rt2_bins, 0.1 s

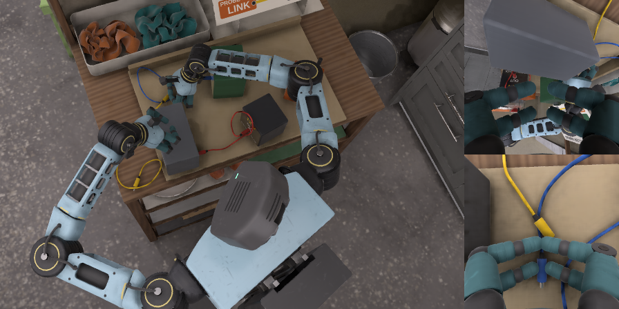R 568 -161 894, 15 36 -92, 93 -36 1, 0, tips 19 -6 108, 19 6 107, -19 12 108, -19 -11 108. L 435 -46 1061, 1 -65 -76, 100 1 0, 12, tips 19 14 109, 19 -14 109, -19 -14 109, -19 14 109. Base. Camera -2 204 2285, 21 -26 -94, -65 -76 7

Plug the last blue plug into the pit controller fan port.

0 122 124 127 117 131 126 254 128 128 127 128 128 128 128 127 127 128 128 128 128 128 128 128 128 128 227 128 128 128 128 128 128 128 128 128 128 128 128 128 128 128
